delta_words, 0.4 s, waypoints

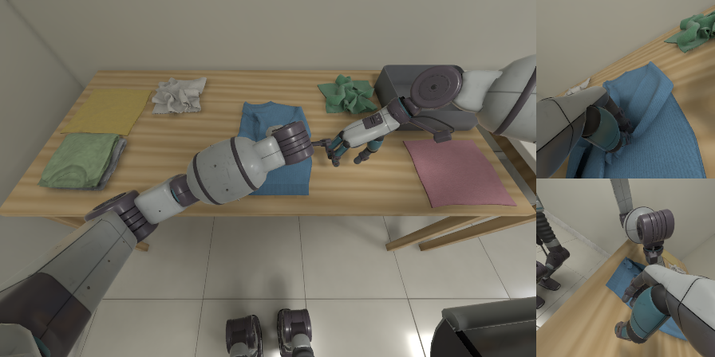R 239 496 355, 0 100 1, -100 0 -3, 44, tips 22 26 154, 30 90 155, 6 91 154. L 35 578 433, -2 100 5, 32 5 -95, 0, tips 19 -48 153, 32 -61 155, 6 -64 155. Base. Head -6 60. Camera 1382, 0 86 50, 100 0 0

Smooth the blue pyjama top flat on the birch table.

R right 0 tipaway 0 open 1t499499500i500499500m500500500 L right 14 up 18 away 4 tipaway 0t505471488i496520491m501509496 B501501500
